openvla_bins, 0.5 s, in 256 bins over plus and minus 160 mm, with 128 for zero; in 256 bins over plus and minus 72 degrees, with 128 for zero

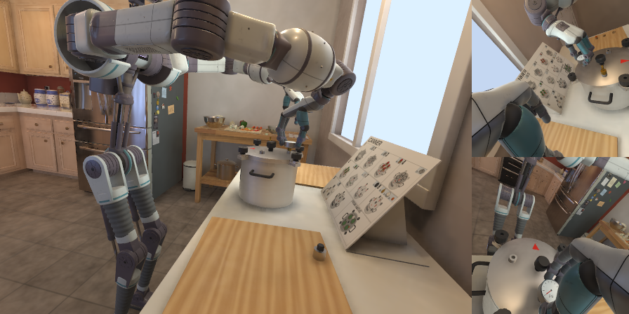R 198 -54 816, -10 97 22, -65 -23 73, 37, tips 21 28 153, 33 86 155, 9 86 155. L 270 -181 1104, -9 97 23, -45 -25 86, 37, tips 21 -19 154, 21 -97 155, 9 -55 93. Base. Camera 1213, 8 -97 -24

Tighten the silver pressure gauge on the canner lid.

127 129 128 119 217 150 44 128 135 127 128 124 127 127 125 127 128 128 128 128 128 128 78 128 128 128 128 128 128 128 128 128 128 128 128
